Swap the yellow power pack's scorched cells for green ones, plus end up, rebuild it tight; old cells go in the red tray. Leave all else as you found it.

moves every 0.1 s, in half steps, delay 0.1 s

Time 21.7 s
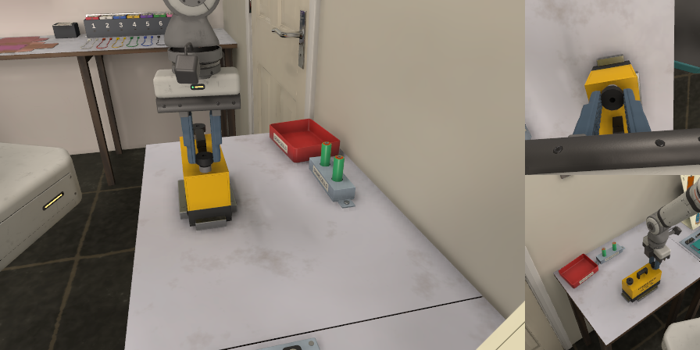C529 R478564377500600500407500464025e418436362

R500498500501382502500
R500500500503382501500
R500500500503382501500
R500498500503380501500
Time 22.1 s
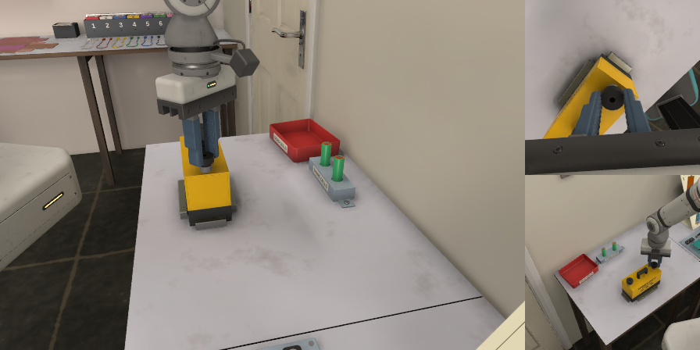C529 R478564377500600500463500407025e418436362

R500498500502380499500
R500498500502382499500
R500498500503382501500
R501498502501382502500
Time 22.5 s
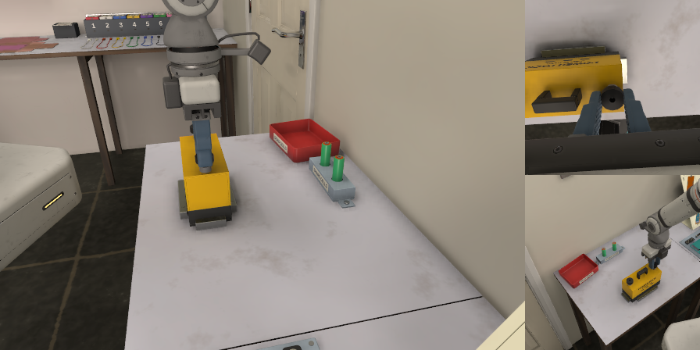C529 R478564377500600500544500410025e418436362

R501498502501382502500
R500500500503382501500
R498500501503380501500
R498498501501380502500
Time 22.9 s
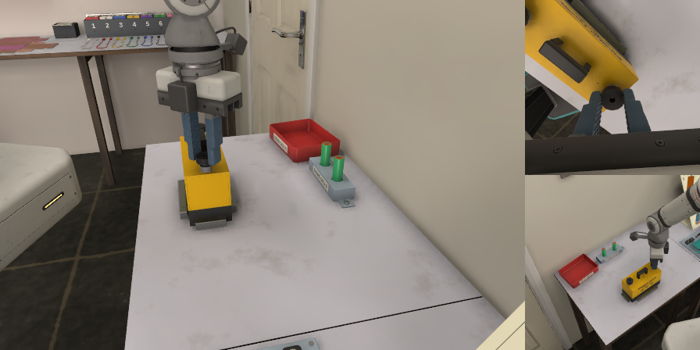C529 R479564377500600500596500473025e418436362

R499498503501382502500
R501498502501382502500
R498500501501382502500
R498498501501380502500
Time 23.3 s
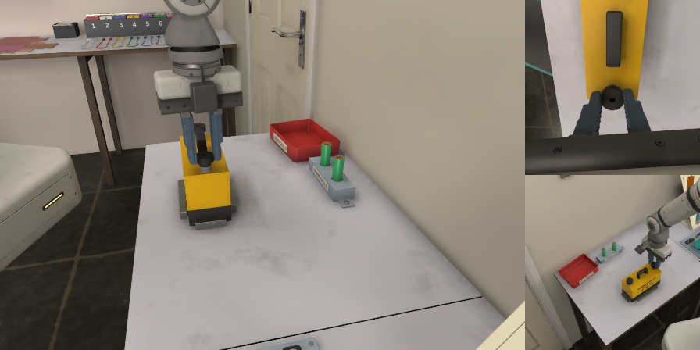C529 R479563377500600500585500553025e418436362

R498498501501380502500
R500498500500384500500
R500498500500400500500
R500498500500422500510
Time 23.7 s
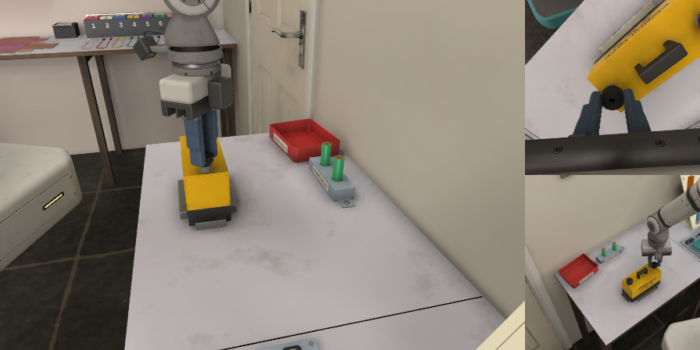C529 R479563377500600500523500597025e418436362

R500498500501454502508
hold
hold
hold
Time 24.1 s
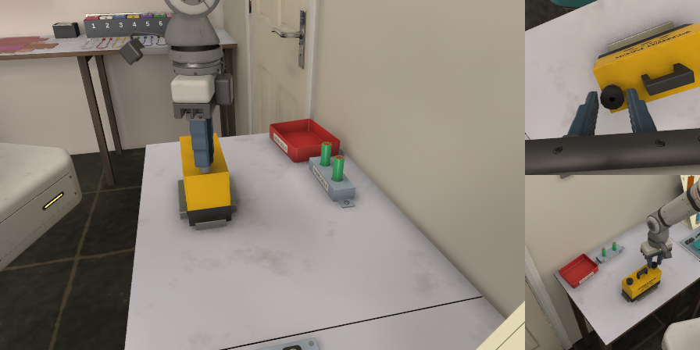C529 R479563377500600500502500600033e418436362

hold
R500500500500528500500
R500500500500558500500
R500500500497588499500
R498500501497606499500
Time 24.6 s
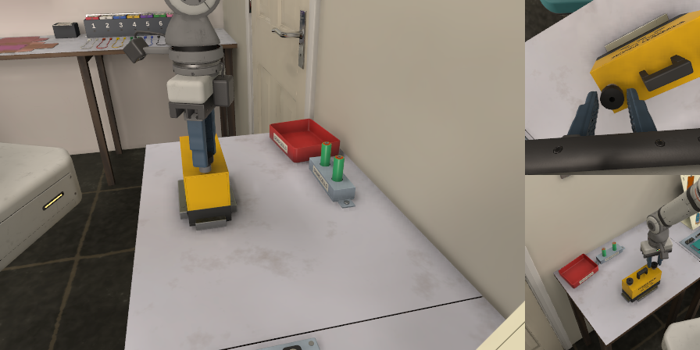C529 R479563377500600500528500596033e418436362

R498500501500616500500
R500500500500618500500
R502500499500620500500
R500500500498620501500
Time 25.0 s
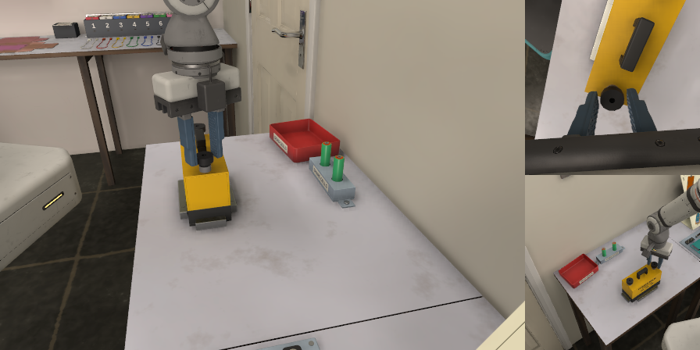C529 R479563377500600500589500546033e418436362

R499500498498618501500
R500500500498618501500
R500500500499618498500
R498500501499618498500
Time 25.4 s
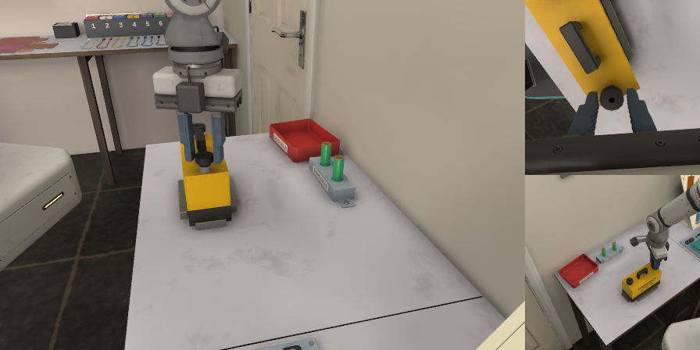C529 R479563377500600500594500465033e418436362

R498500501500618500500
R500500500500620500500
R502500499498620501500
R500500500498618501500
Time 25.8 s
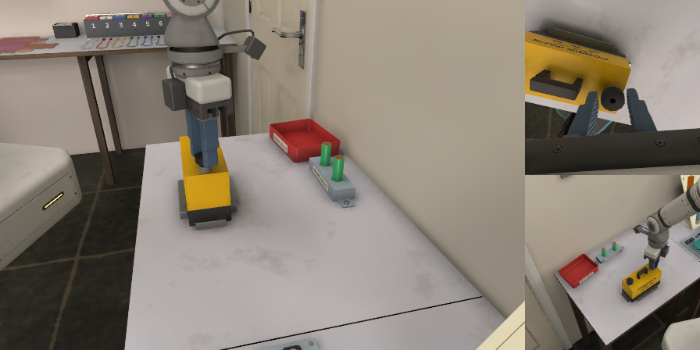C529 R479564377500600500537500407033e418436362

R500500500500618500500
R500500500499618498500
R500498500499618498500
R498500501500618500500
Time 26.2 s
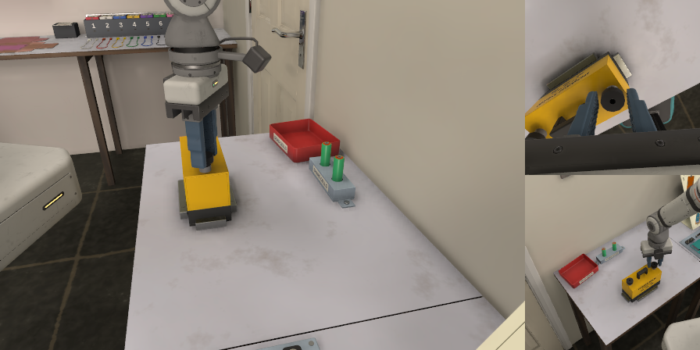C529 R479564377500600500456500410033e418436362

R500500500500618500500
R500500500500620500500
R500500500500618500500
R500500500498618501500
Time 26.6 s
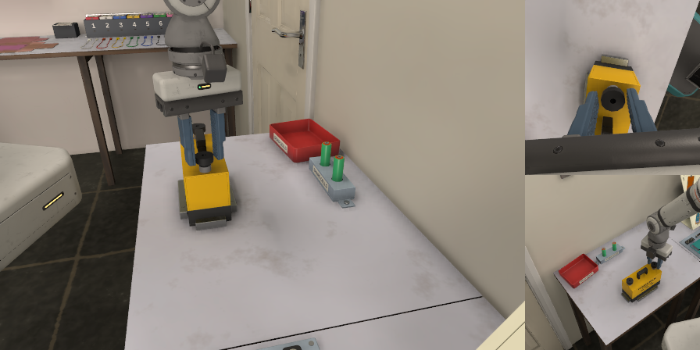C529 R479564377500600500404500472033e418436362

R500500500498618501500
R500500500499616498500
R498500501499600498500
R500498500500578500500
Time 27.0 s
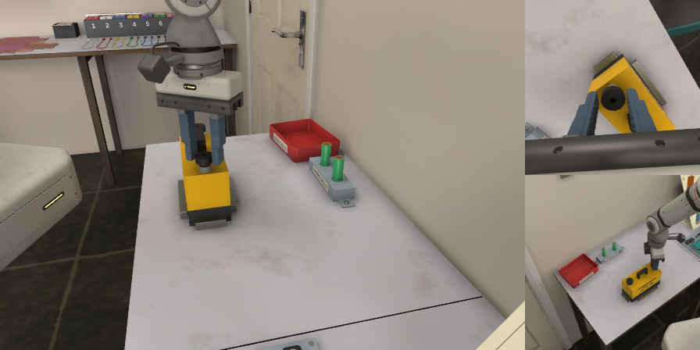C529 R479564377500600500414500551033e418436362

R500500500500546500500
hold
hold
R500498500500500500467
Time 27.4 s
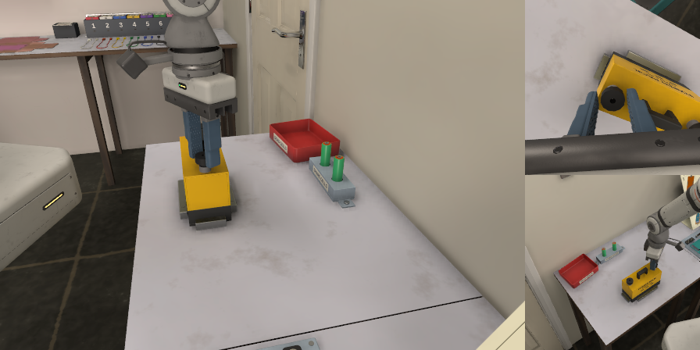C529 R478564377500600500431500573033e418436362

hold
hold
hold
hold
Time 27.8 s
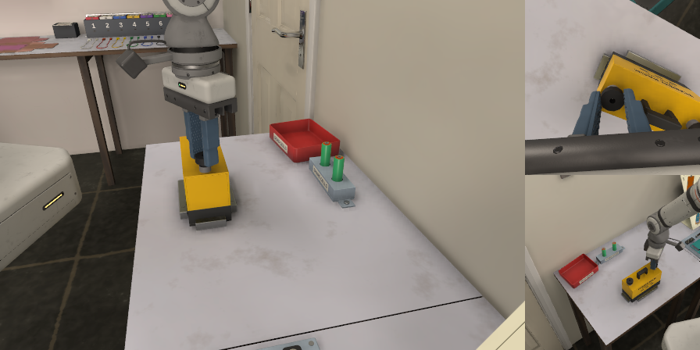C529 R478564377500600500431500573026e418436362

hold
R500500500500472500500
R500500500500440500500
R500500500500410500500
R500500500500394500500
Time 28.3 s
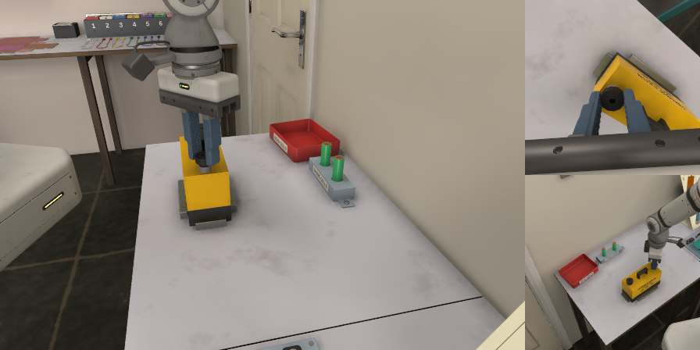C529 R478564377500600500410500544026e418436362

R500500500501384502500
R500500500501382502500
R500500500501382502500
R500500500500382500500
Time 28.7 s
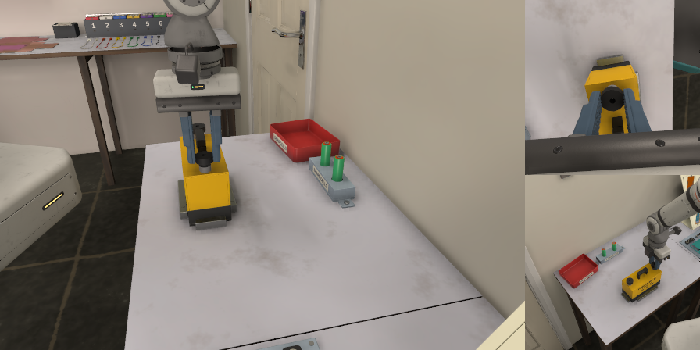C529 R478564377500600500407500464026e418436362

R500500500500382500500
R500500500501380502500
R500500500501380502500
R500500500503382501500
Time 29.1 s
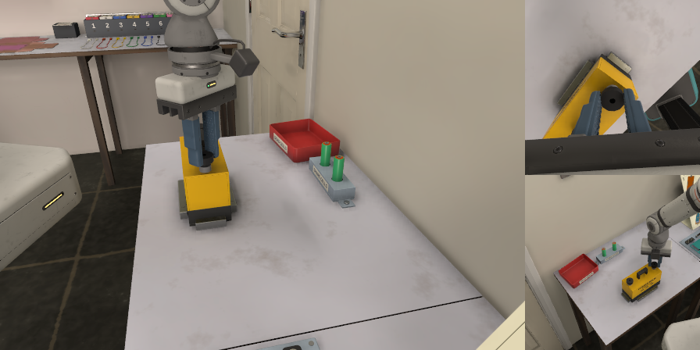C529 R478564377500600500464500407025e418436362

R500500500502382499500
R500500500500382500500
R500500500500382500500
R500500500501382502500
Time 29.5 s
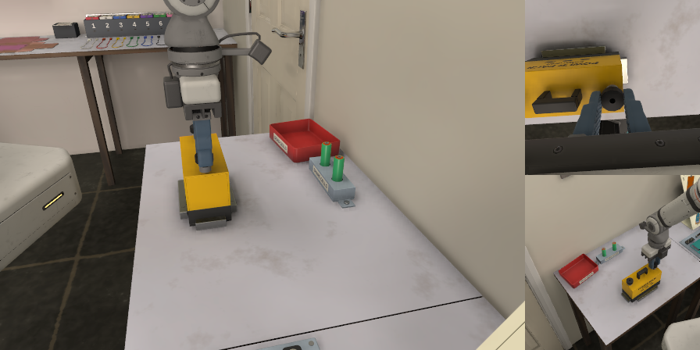C529 R478564377500600500544500410025e418436362

R500500500503380501500
R500500500503380501500
R500498500501382502500
R500498500500382500500
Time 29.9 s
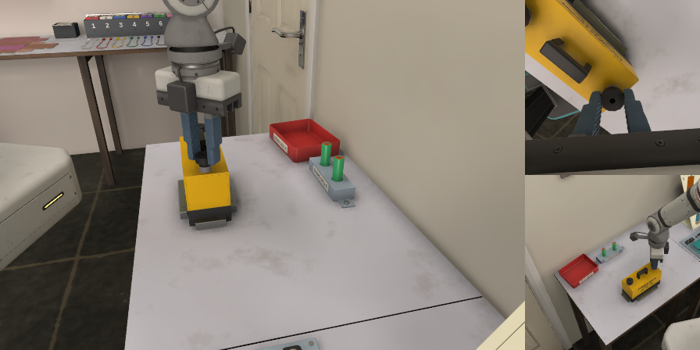C529 R478563377500600500596500473025e418436362

R500500500500382500500
R500500500501380502500
R500498500501380502500
R500498500501382502500
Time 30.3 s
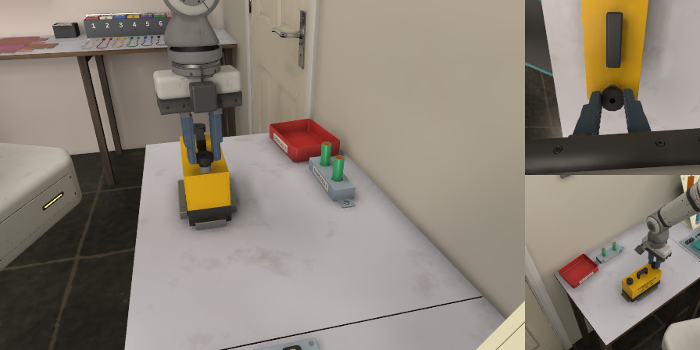C529 R479563377500600500585500553025e418436362

R500500500500382500500
R500498500500384500500
R500498500500400500500
R500498500500422500510
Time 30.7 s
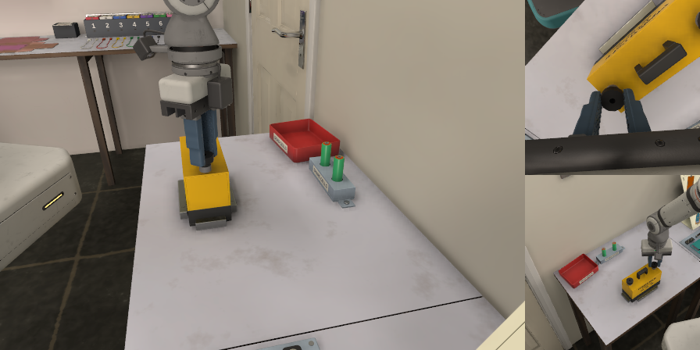C529 R478563377500600500523500597025e418436362

R500500500500454500508
hold
R500500500
hold
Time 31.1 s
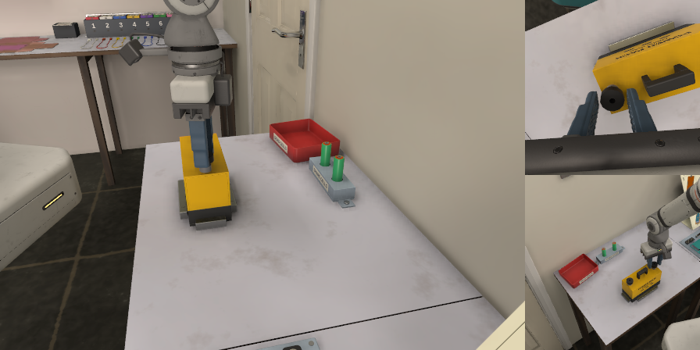C529 R479563377500600500503500600033e418436362

hold
R500500500500528500500
R500500500500558500500
R500500500500588500500
R500500500500606500500
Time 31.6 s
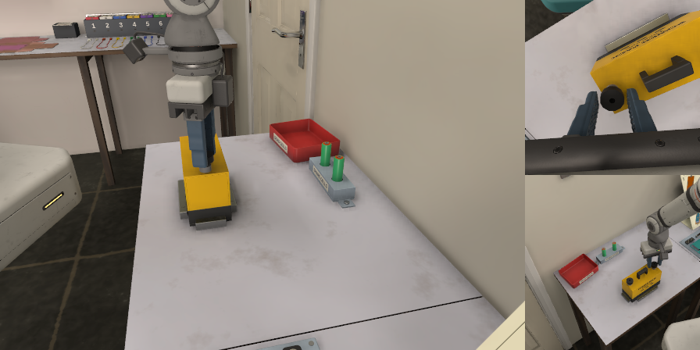C529 R479563377500600500528500596033e418436362

R500500500500616500500
R500498500500618500500
R500498500498618501500
R500500500498618501500
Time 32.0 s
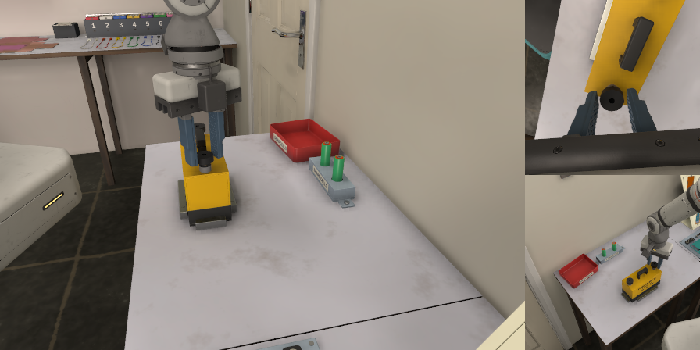C529 R479563377500600500589500546033e418436362

R500500500498618501500
R500500500499620498500
R500500500499620498500
R498500501500618500500
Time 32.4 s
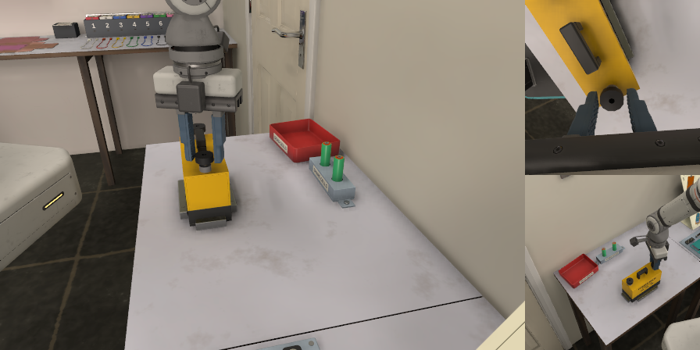C529 R479563377500600500594500465033e418436362

R500500500500618500500
R500500500498618501500
R500500500498618501500
R500500500500618500500
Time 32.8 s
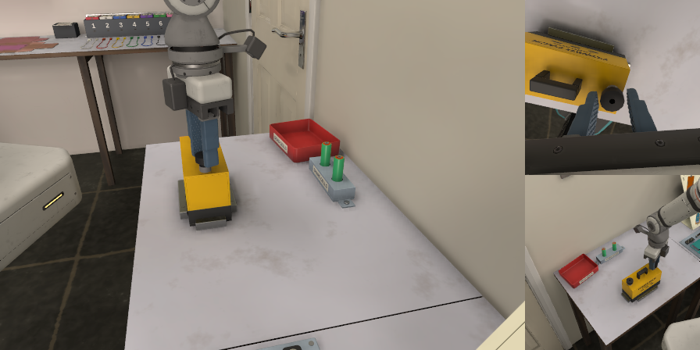C529 R479563377500600500537500407033e418436362

R499498498499620498500
R499498498500620500500
R500500500500618500500
R500500500500618500500
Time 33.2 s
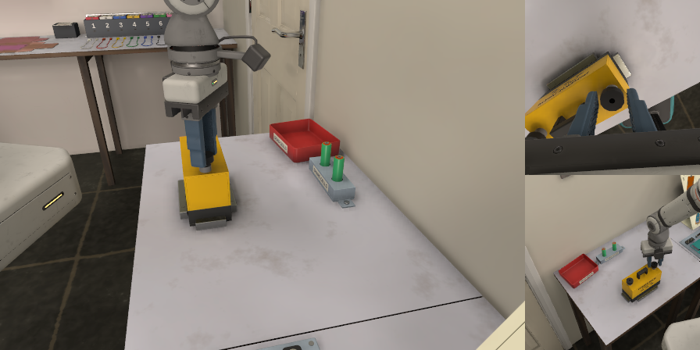C529 R479563377500600500456500410033e418436362

R498500501498618501500
R498500501498618501500
R500500500497618499500
R500500500499618498500
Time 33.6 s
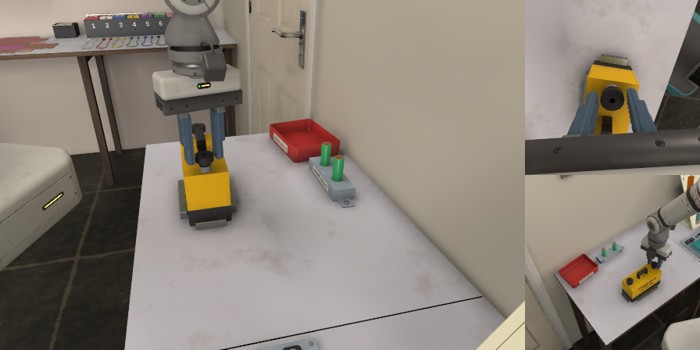C529 R478563377499600500404499472033e418436362

R500498500499618498500
R500500500500616500500
R500500500500600500500
R500500500500578500500
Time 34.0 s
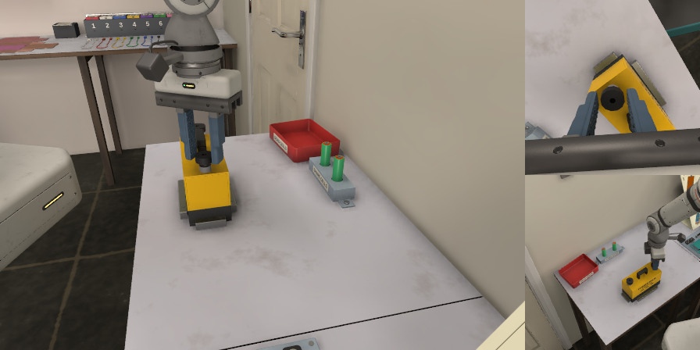C529 R479563377500600500414500551033e418436362

R500498500500546500500
hold
R500500500
R500500500500500500467
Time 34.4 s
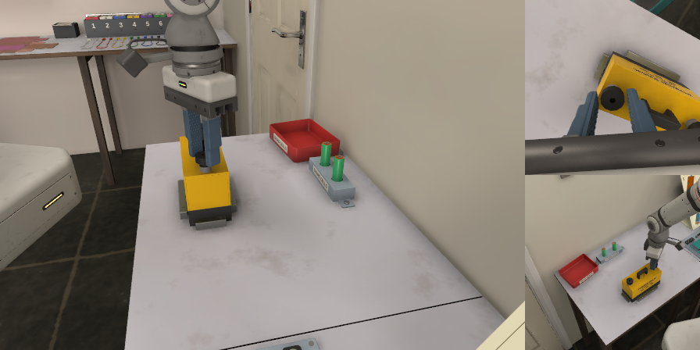C529 R479563377500600500431500572033e418436362

hold
hold
hold
hold
hold
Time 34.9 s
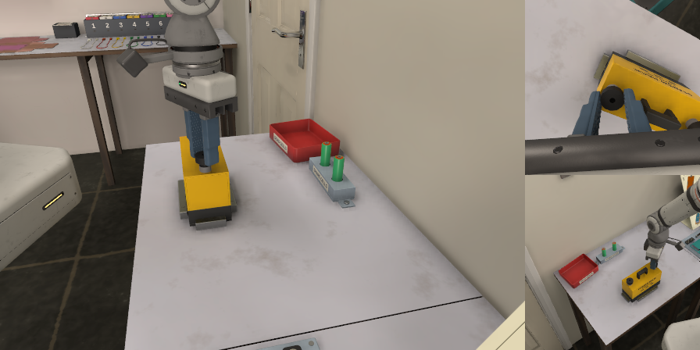C529 R479563377500600500431500573026e418436362

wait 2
R500500500500474500500
R500500500500444500500
R500500500500416500500
R500500500500400500500
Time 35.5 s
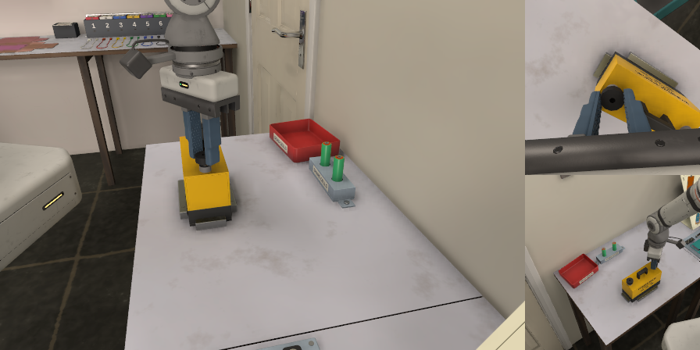C529 R479563377500600500415500553026e418436362

R500500500500390500500
R500500500502388499500
R500500500503388501500
R500500500501388502500
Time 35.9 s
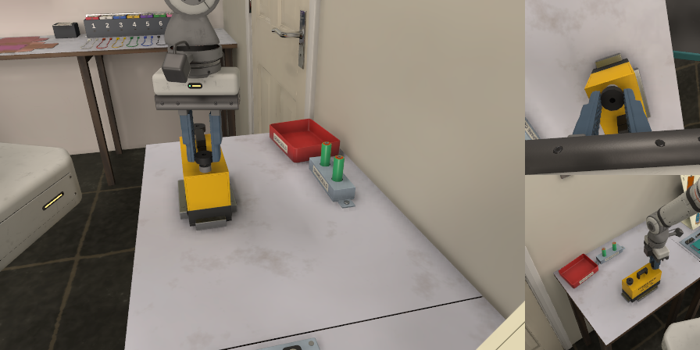C529 R478563377500600500402500480026e418436362

R500500500500388500500
R500500500502388499500
R500500500500388500500
R500500500500388500500
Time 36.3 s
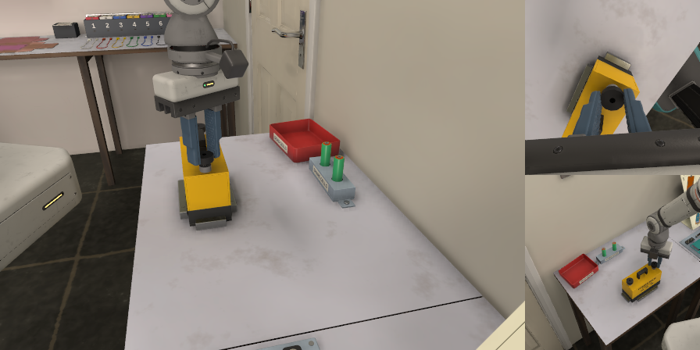C529 R478563377500600500454500411026e418436362

R500500500502388499500
R500500500503388501500
R500500500501388502500
R500500500501388502500
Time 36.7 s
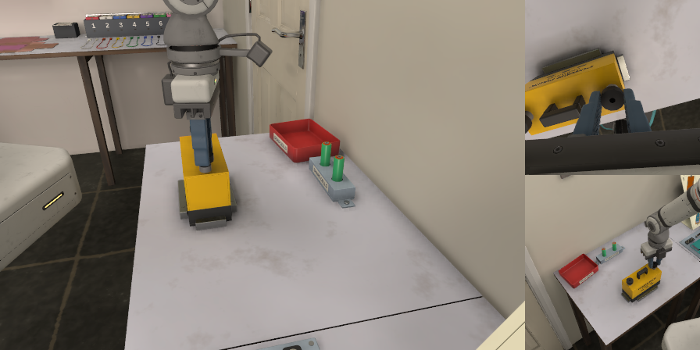C529 R478563377500600500520500402026e417436362

R500500500502388499500
R500500500502388499500
R500500500501388502500
R500500500501388502500
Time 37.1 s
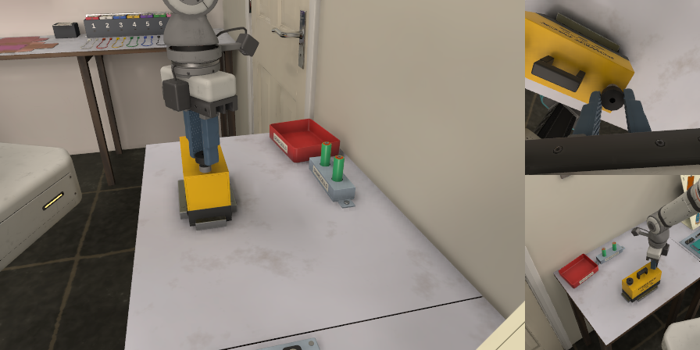C529 R478563377500600500584500445026e417436362

R500500500500388500500
R500500500500392500500
R500500500500406500500
R500498500500426500500
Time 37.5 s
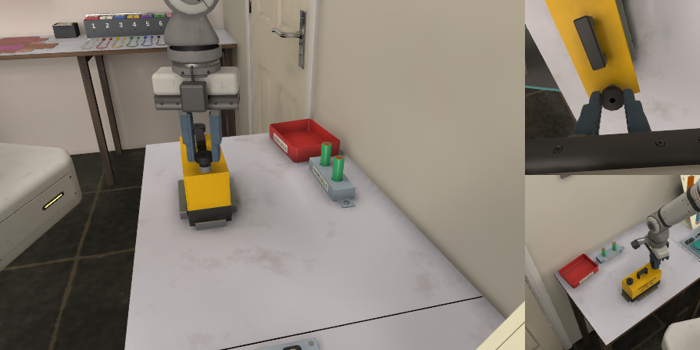C529 R478563377500600500598500518025e417436362

R500496500500456500500
R500494500
R500494500
hold
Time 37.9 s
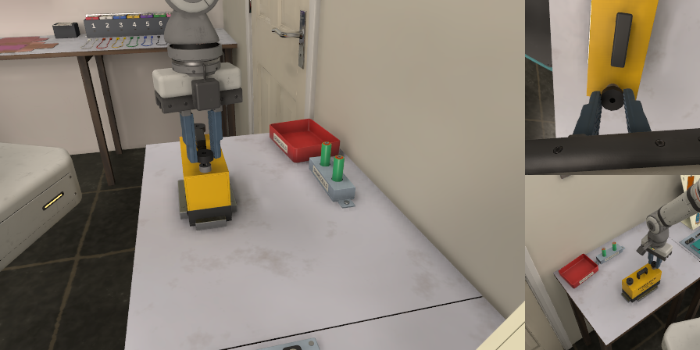C529 R479562377500600500590500544025e417436362

hold
hold
R500494500
R501486497500506500500
R503480488500540500500
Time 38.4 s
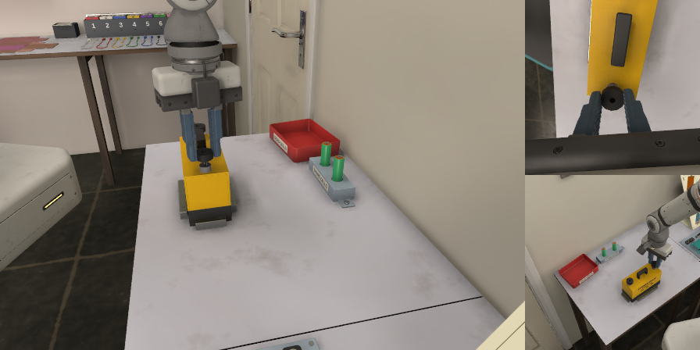C529 R479561377500600500590500543025e416435362

R506482475500576500500
R509494464500604500500
R511508459500614500500
R511520459498618501500
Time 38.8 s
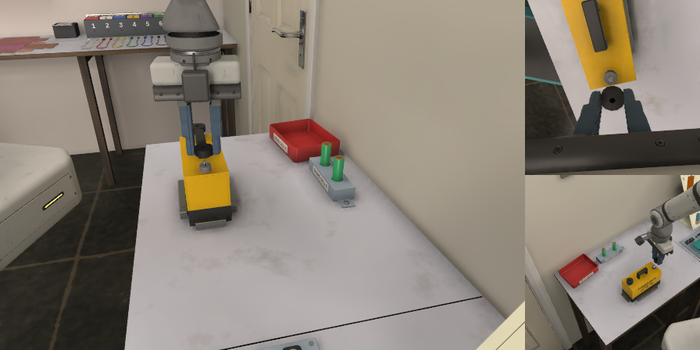C529 R480559371500600500599500489025e416435359

R509526460498620501500
R508532461497620499500
R508538461499620498500
R508546465499620498500
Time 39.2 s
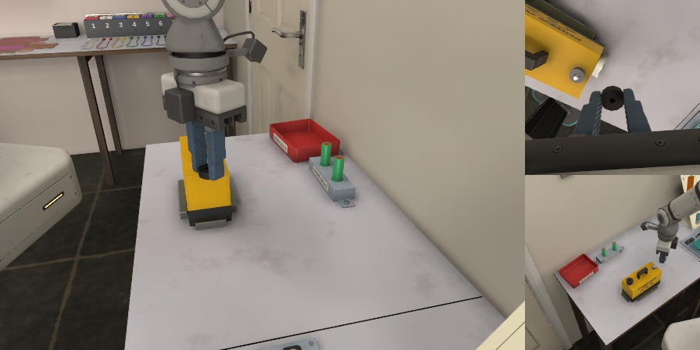C529 R482565363500600500558500419025e421437357

R508554467498620501500
R506564471498620501500
R506572475500618500500
R503570483499600498500
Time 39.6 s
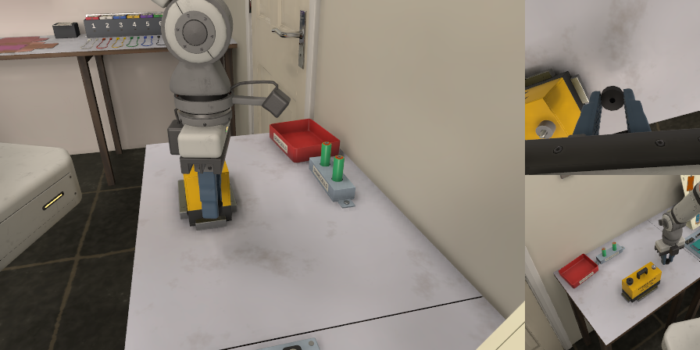C529 R483577356499600500478500402025e433443355

R502562490499578498500
R501546497499544498500
R500530500500516500511
R498514501500502500500
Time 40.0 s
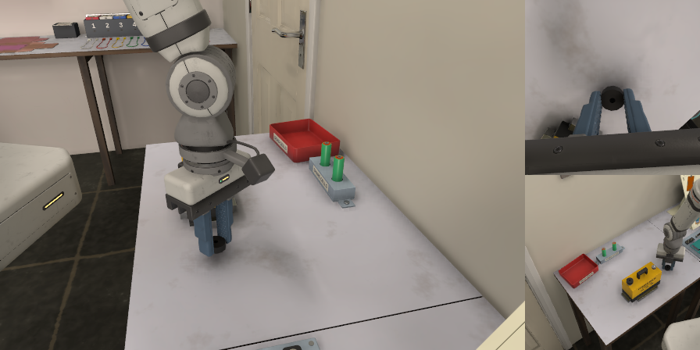C529 R484588355500600500437500423025e441448354

hold
hold
hold
hold
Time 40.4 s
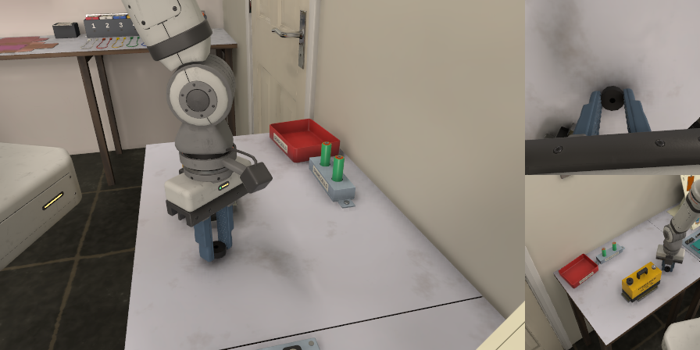C529 R484589355500600500436500423025e441448354

hold
hold
hold
hold
R502484499
